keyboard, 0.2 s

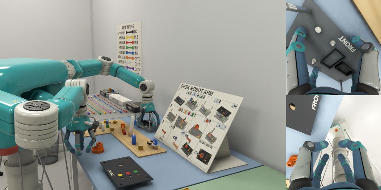R -220 362 884, 0 100 0, -100 0 -9, 34, tips 0 -24 123, 24 0 123, 0 24 123, -24 0 123. L 26 441 1441, 2 100 1, -90 3 -44, 106, tips 0 54 125, 77 0 121, 0 -65 124, -81 0 119. Base. Camera 450, 0 19 98, 100 1 0

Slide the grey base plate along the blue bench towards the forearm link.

R> x1 L> x15 thumb 0 5 1 index 3 0 -1 middle 0 -5 2 ring -2 0 -1
